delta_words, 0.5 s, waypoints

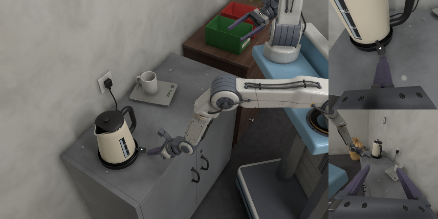R 257 776 1178, -86 32 -41, -46 -11 88, 80. L -145 1104 803, -69 64 33, 44 1 90, 0. Camera 1128, -5 72 69, 100 8 0

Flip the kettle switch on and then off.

R right 0 L left 15 down 8 away 7 tipaway 0 open 1
